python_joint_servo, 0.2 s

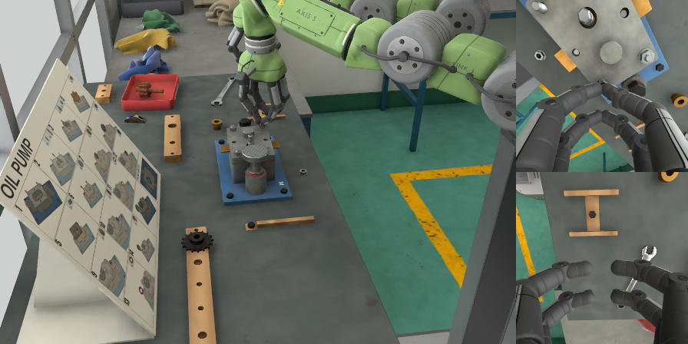R joints 33 -11 87 39 116 152 83, 444 -432 110, 0 0 -100, 100 1 0, 18, tips 18 -17 131, 18 17 130, -18 17 130, -18 -17 130. L joints -43 16 72 16 52 -129 -127, 451 -175 94, -6 -8 -100, 80 -60 0, 0, tips 18 6 146, 18 -7 146, -18 -5 146, -18 5 146. Torso joints 815. Base. Camera 584 834 606, -10 -84 -54, -99 12 -2
right.servo_j([0.572, -0.199, 1.511, 0.688, 2.027, 2.661, 1.444])
right.gripper.move(0.018)
right.move_thumb(0.018, -0.017, 0.131)
right.move_index(0.018, 0.017, 0.130)
right.move_middle(-0.018, 0.017, 0.130)
right.move_ring(-0.018, -0.017, 0.130)
left.servo_j([-0.743, 0.279, 1.251, 0.276, 0.909, -2.253, -2.214])
left.gripper.move(0.000)
left.move_thumb(0.018, 0.006, 0.146)
left.move_index(0.018, -0.007, 0.146)
left.move_middle(-0.018, -0.005, 0.146)
left.move_ring(-0.018, 0.005, 0.146)
torso.move(0.815)
base.move(0.000, 0.000, 0.000)

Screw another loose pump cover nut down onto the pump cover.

right.servo_j([0.572, -0.196, 1.509, 0.687, 2.027, 2.661, 1.443])
right.move_index(0.018, 0.016, 0.130)
right.move_middle(-0.018, 0.017, 0.131)
right.move_ring(-0.018, -0.016, 0.131)
left.servo_j([-0.742, 0.276, 1.244, 0.291, 0.919, -2.262, -2.287])
left.move_thumb(0.018, 0.002, 0.143)
left.move_index(0.018, 0.001, 0.142)
left.move_middle(-0.018, 0.001, 0.142)
left.move_ring(-0.018, -0.001, 0.142)
